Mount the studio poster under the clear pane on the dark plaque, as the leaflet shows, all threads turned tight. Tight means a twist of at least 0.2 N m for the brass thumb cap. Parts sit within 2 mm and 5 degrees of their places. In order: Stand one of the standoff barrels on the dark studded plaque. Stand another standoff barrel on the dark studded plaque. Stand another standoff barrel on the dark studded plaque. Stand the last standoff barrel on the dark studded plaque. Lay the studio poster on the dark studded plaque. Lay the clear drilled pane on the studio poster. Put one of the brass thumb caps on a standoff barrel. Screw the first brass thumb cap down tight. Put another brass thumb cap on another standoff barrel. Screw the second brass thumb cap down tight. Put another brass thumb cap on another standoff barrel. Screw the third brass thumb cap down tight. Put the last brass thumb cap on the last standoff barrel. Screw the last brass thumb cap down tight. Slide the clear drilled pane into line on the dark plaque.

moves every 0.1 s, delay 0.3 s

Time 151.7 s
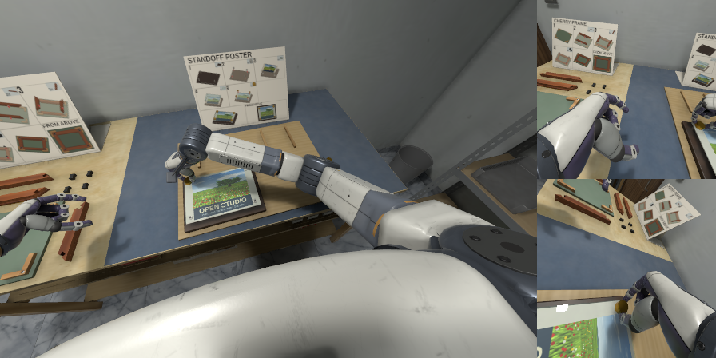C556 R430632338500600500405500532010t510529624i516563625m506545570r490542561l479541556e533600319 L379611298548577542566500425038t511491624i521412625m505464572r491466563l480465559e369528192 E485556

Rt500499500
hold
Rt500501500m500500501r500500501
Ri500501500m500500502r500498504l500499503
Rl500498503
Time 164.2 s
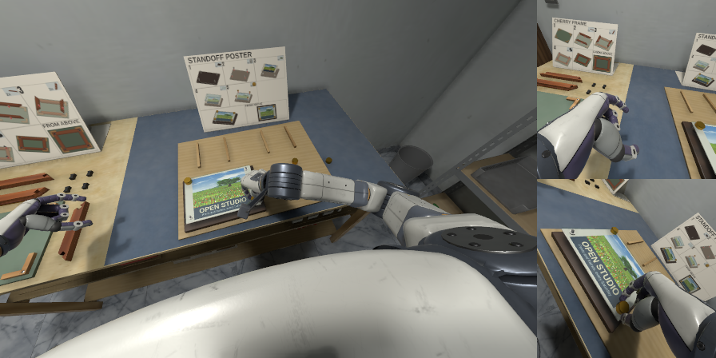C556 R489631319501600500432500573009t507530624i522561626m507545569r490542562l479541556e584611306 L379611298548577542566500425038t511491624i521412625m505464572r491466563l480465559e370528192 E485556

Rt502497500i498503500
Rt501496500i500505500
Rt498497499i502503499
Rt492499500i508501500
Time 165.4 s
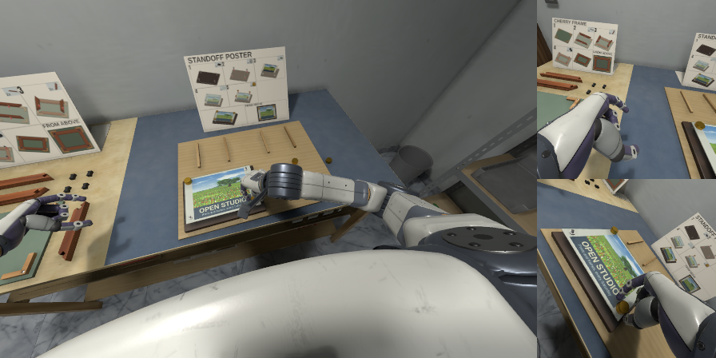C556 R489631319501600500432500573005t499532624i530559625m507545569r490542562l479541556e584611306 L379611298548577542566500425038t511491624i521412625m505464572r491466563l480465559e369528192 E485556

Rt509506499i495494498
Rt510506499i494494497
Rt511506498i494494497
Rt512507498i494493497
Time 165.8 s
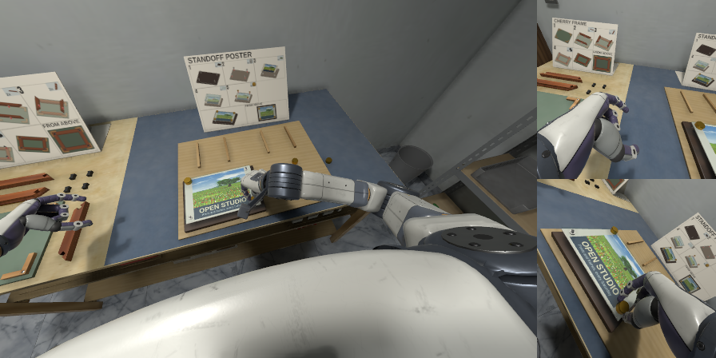C556 R489631319501600500432500573004t502533624i527558626m507545569r490542562l479541556e584611306 L379611298548577542566500425038t511491624i521412625m505464572r491466563l480465559e369528192 E485556

Rt511508497i494492497
Rt510509497i495491497
Rt508510497
Rt503499500i498502500
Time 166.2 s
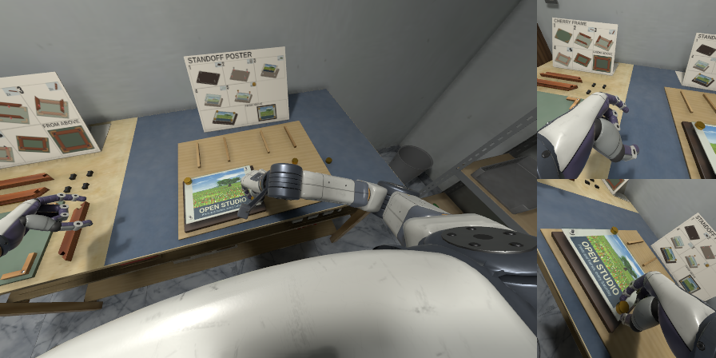C556 R489631319501600500432500573009t508530624i522562626m507545569r490542562l479541556e584611306 L379611298548577542566500425038t511491624i521412625m505464572r491466563l480465559e370528192 E485556

Rt501496500i499505500
Rt499496500i500504500
Rt494498500i505502500
Rt488502500i511498500
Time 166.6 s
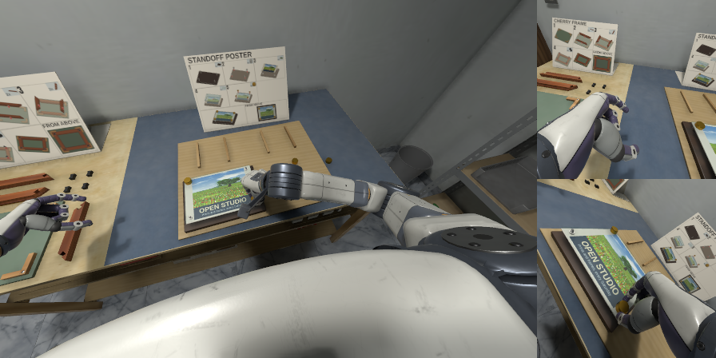C556 R489631319501600500432500573012t515528624i515564626m507545569r490542562l479541556e584611305 L379611298548577542566500425038t511491624i521412625m505464572r491466563l480465559e369528192 E485556

Rt485506500i514494500
Rt489508500i511493500
Rt496508499i504492499
Rt504510499i497491498
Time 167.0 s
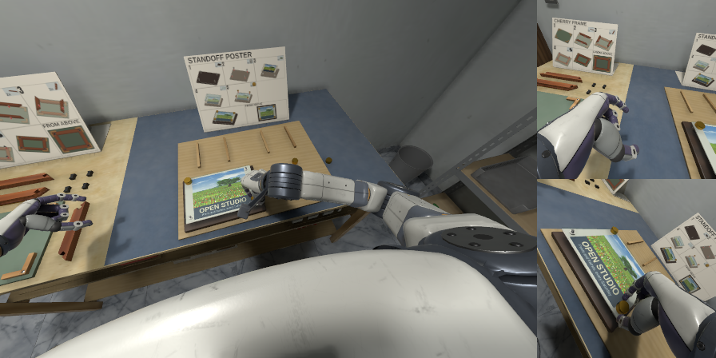C556 R489631319501600500432500573016t510525624i520567626m507545569r490542562l479541556e584611306 L379611298548577542566500425038t511491624i521412625m505464572r491466563l480465559e370528192 E485556

Rt508510499i494489497
Rt509506500i495492498
Rt509506500i496493498
Rt509506499i495494497
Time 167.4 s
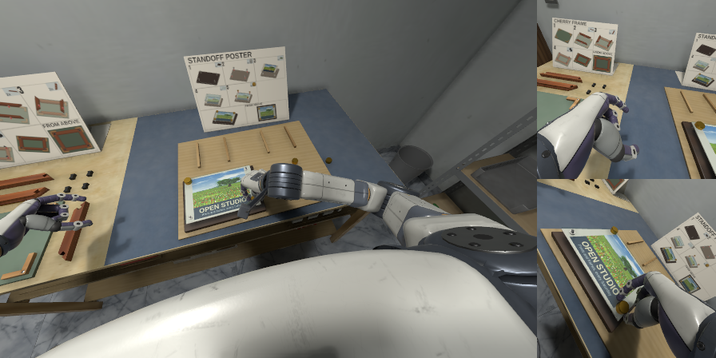C556 R489631319501600500432500573003t500534624i530558625m507545569r490542562l479541556e584611306 L379611298548577542566500425038t511491624i521412625m505464572r491466563l480465559e369528192 E485556

Rt510506499i494494497
Rt511506498i494494497
Rt512506498i494493497
Rt512508497i494492497
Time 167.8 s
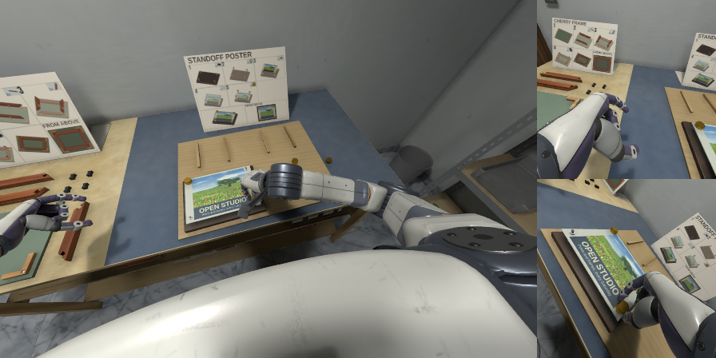C556 R489631319501600500432500573004t503533624i527559626m507545569r490542562l479541556e584611306 L379611298548577542566500425038t511491624i521412625m505464572r491466563l480465559e369528192 E485556

Rt511509497i495491497
Ri496491497
Rt503500500i497501500
Rt502497500i499503500
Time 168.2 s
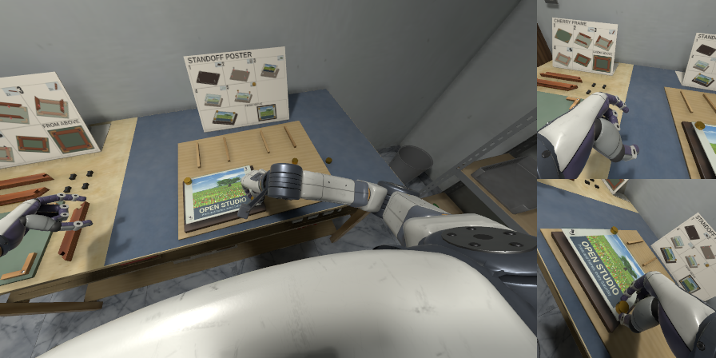C556 R489631319501600500432500573010t511529624i519563626m507545569r490542562l479541556e584611305 L379611298548577542566500425038t511491624i521412625m505464572r491466563l480465559e369528192 E485556

Rt501496500i500504500
Rt497497500i503503500
Rt491500500i509500500
Rt486504500i513496500
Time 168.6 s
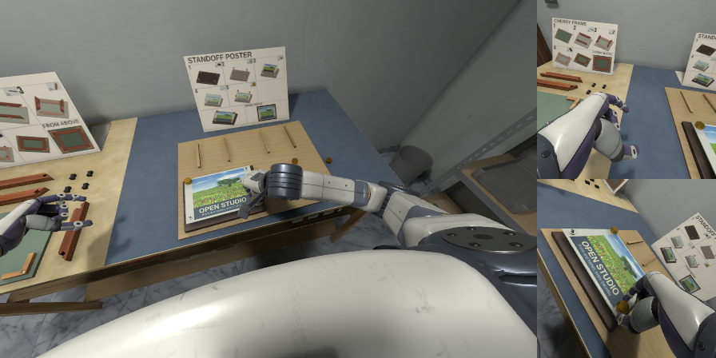C556 R489631319501600500432500573014t515526624i515565626m507545569r490542562l479541556e584611305 L379611298548577542566500425038t511491624i521412625m505464572r491466563l480465559e369528192 E485556

Rt486507500i513493500
Rt493508499i507492499
Rt501510499i500491498
Rt507511499i494490498
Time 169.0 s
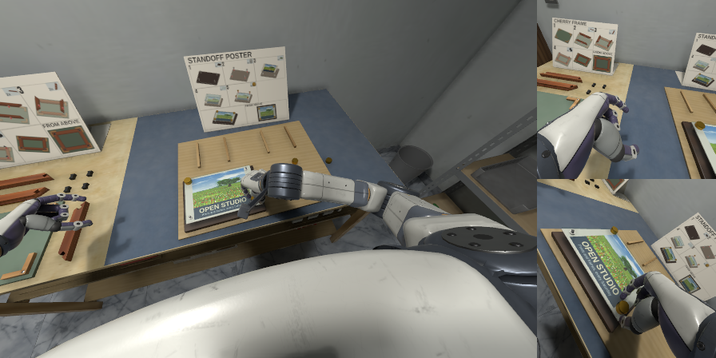C556 R489631319501600500432500573014t504526625i526565626m507545569r490542562l479541556e584611306 L379611298548577542566500425038t511491624i521412625m505464572r491466563l480465559e369528192 E485556

Rt508510499i494490497
Rt509506500i495493498
Ri495494497
Rt510505499i494494497
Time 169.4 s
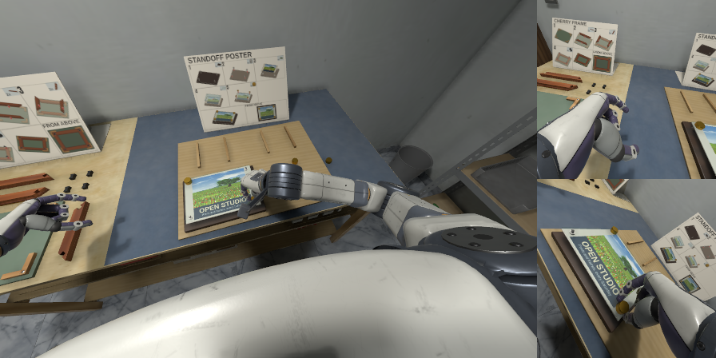C556 R489631319501600500432500573002t501534624i529558625m507545569r490542562l479541556e584611306 L379611298548577542566500425038t511491624i521412625m505464572r491466563l480465559e369528192 E485556

Rt511506498i494494497
Rt511506498i494493497
Rt511507497i494493497
Rt511508497i495492497
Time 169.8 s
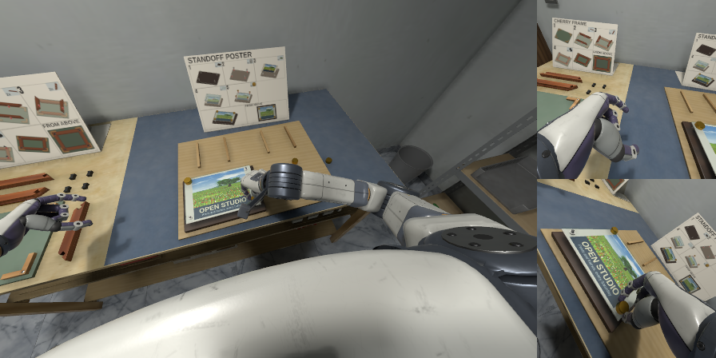C556 R489631319501600500432500573006t504532625i525560625m507545569r490542562l479541556e584611306 L379611298548577542566500425038t511491624i521412625m505464572r491466563l480465559e369528192 E485556

Rt510510497i496491497
hold
Rt502498500i497502500
Rt501496500i499505500
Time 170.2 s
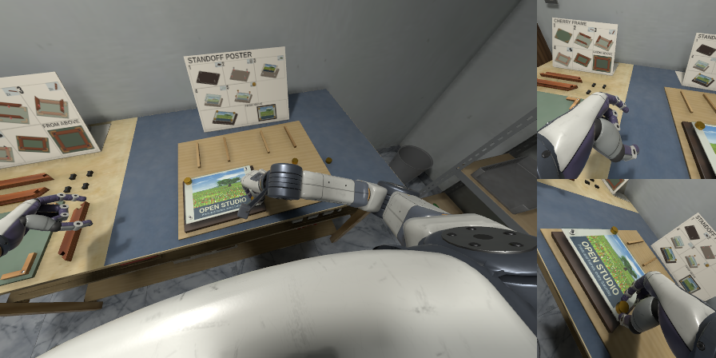C556 R489631319501600500432500573011t512528624i518563626m507545569r490542562l479541556e584611305 L379611298548577542566500425038t511491624i521412625m505464572r491466563l480465559e370528192 E485556

Rt499496500i501504500
Rt494498500i507502500
Rt488502500i512497500
Rt485506500i514494500
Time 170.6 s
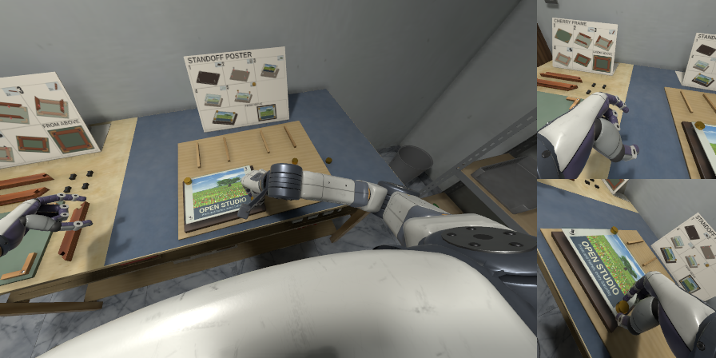C556 R489631319501600500432500573015t515526624i515566625m507545569r490542562l479541556e584611305 L379611298548577542566500425038t511491624i521412625m505464572r491466563l480465559e369528192 E485556

Rt489508500i509492500
Rt497509500i502492499
Rt505511499i496490498
Rt509511499i494490497
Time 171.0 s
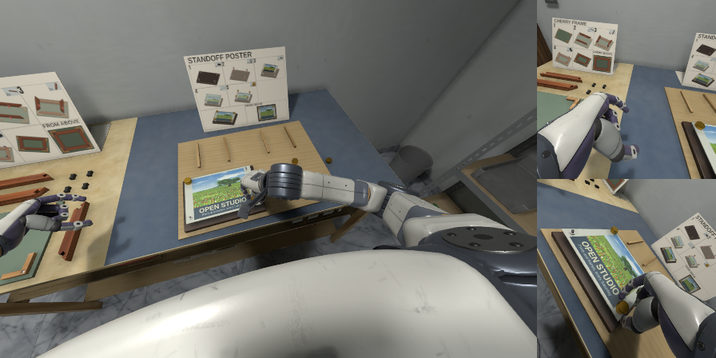C556 R489631319501600500432500573012t502527624i529564626m507545569r490542562l479541556e584611306 L379611298548577542566500425038t511491624i521412625m505464572r491466563l480465559e369528192 E485556

Rt509506500i495493498
hold
Rt509505499i495494498
Rt510506498i494494497
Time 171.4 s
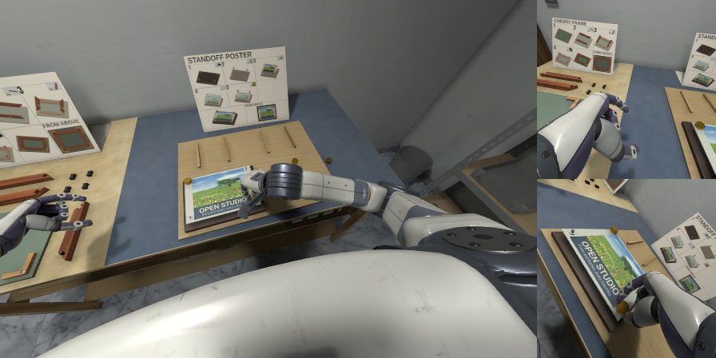C556 R489631319501600500432500573002t502534624i528558625m507545569r490542562l479541556e584611306 L379611298548577542566500425038t511491624i521412625m505464572r491466563l480465559e369528192 E485556

Rt511506498i494494497
Rt512507498i494493497
Rt511508497i494492497
Rt510509497i495491497
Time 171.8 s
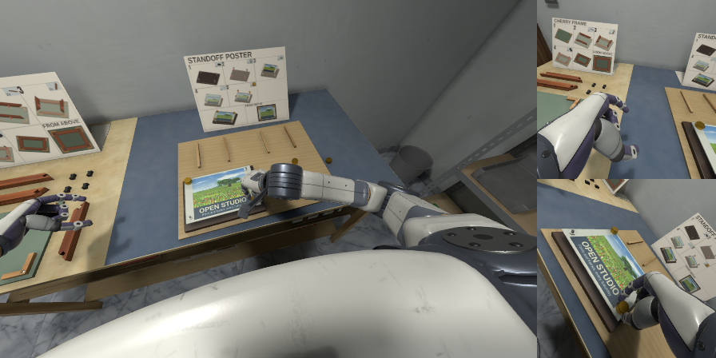C556 R489631319501600500432500573007t505531624i525560626m507545569r490542562l479541556e584611306 L379611298548577542566500425038t511491624i521412625m505464572r491466563l480465559e370528192 E485556

Rt509510497i497491497
Rt504500500i498501500
Rt502497500i499504500
Rt500496500i500504500
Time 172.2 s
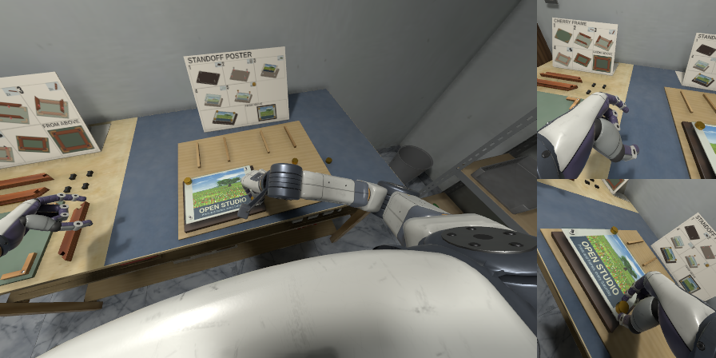C556 R489631319501600500432500573011t512528624i517563626m507545569r490542562l479541556e584611305 L379611298548577542566500425038t511491624i521412625m505464572r491466563l480465559e370528192 E485556

Rt496497500i504502500
Rt490501500i510499500
Rt485505500i513495500
Rt487507499i512493499
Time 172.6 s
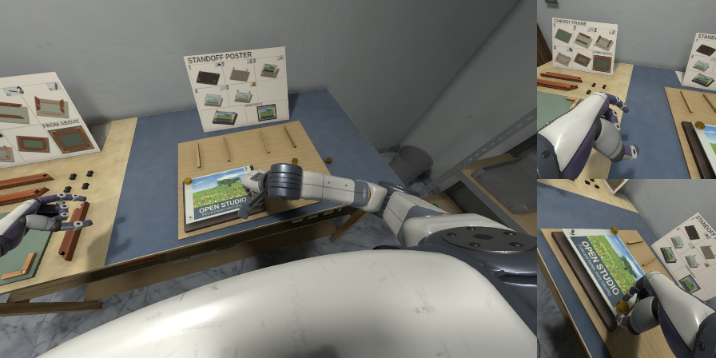C556 R489631319501600500432500573016t515525624i516567626m507545569r490542562l479541556e584611306 L379611298548577542566500425038t511491624i521412625m505464572r491466563l480465559e369528192 E485556

Rt494508499i505493499
Rt503510499i499491498
Rt508511500i494490498
Rt509507500
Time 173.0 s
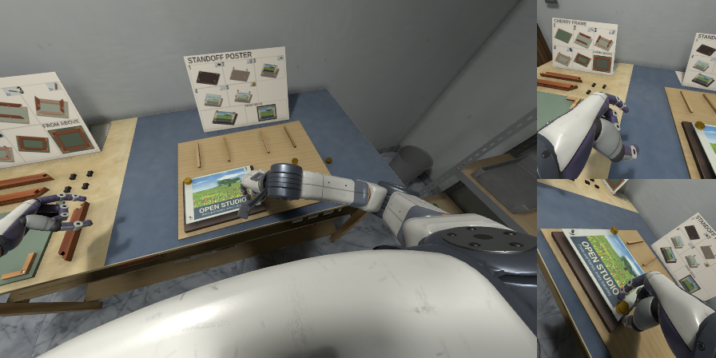C556 R489631319501600500432500573009t500529624i530562625m507545569r490542562l479541556e584611306 L379611298548577542566500425038t511491624i521412625m505464572r491466563l480465559e369528192 E485556

Ri495493498
Rt508506499i495494498
Rt510506498i495494497
Rt511506498i494494497
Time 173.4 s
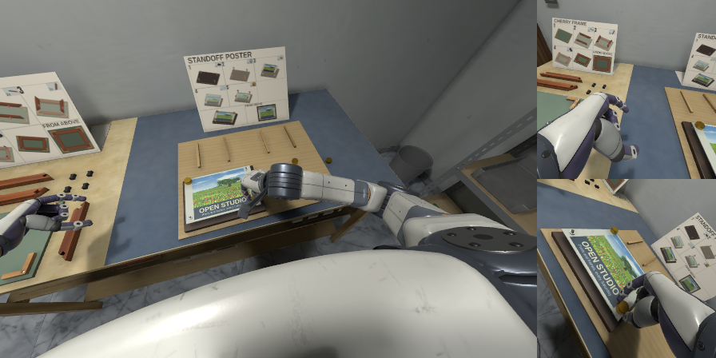C556 R489631319501600500432500573003t502534624i528558625m507545569r490542562l479541556e584611306 L379611298548577542566500425038t511491624i521412625m505464572r491466563l480465559e369528192 E485556

Rt511507498i494494497
Rt511508498i494493497
Rt510509497i494492497
Rt510510497
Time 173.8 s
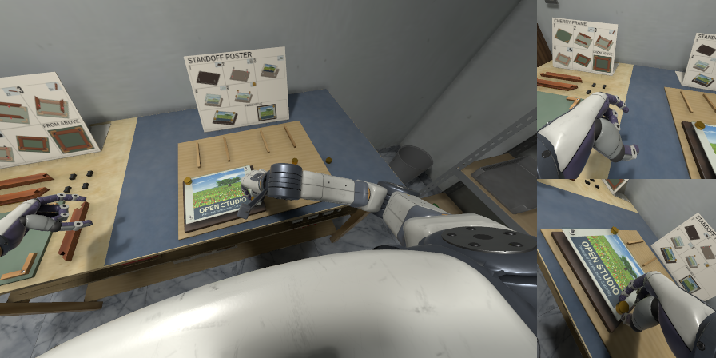C556 R489631319501600500432500573008t506530624i524561626m507545569r490542562l479541556e584611306 L379611298548577542566500425038t511491624i521412625m505464572r491466563l480465559e370528192 E485556

Rt504500500i496500500
R500500500t503498500i499503500
Rt501496500i499504500
Rt499497499i503503499
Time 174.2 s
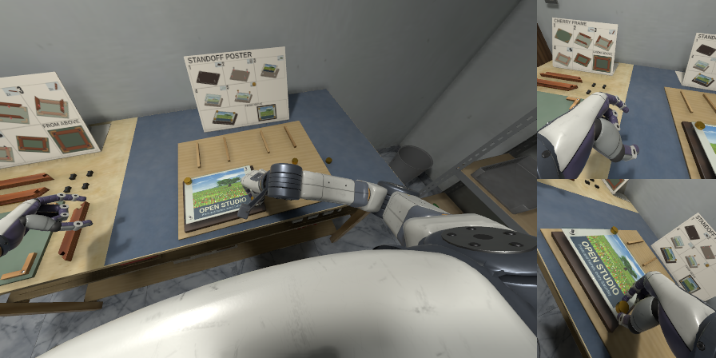C556 R489631319501600500432500573011t514528624i516563625m507545569r490542562l479541556e584611305 L379611298548577542566500425038t511491624i521412625m505464572r491466563l480465559e370528192 E485556

Rt492499500i507501500
Rt487503500i513497500
Rt485507500i513493500
Rt491508500i508492500
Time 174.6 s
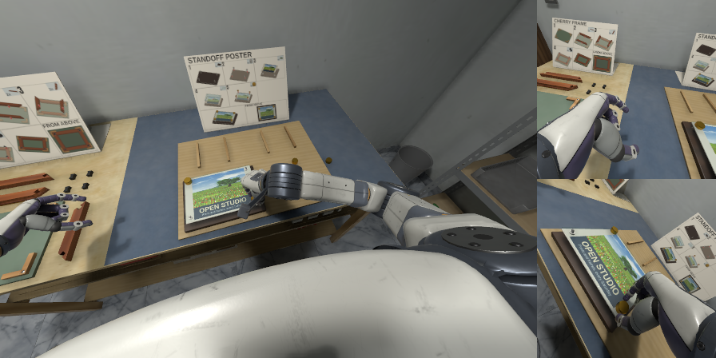C556 R489631319501600500432500573017t514524624i517567625m507545569r490542562l479541556e584611306 L379611298548577542566500425038t511491624i521412625m505464572r491466563l480465559e369528192 E485556

Rt499509500i501491499
Rt506511499i495490498
Rt509511499i494490497
Rt509506499i495493498
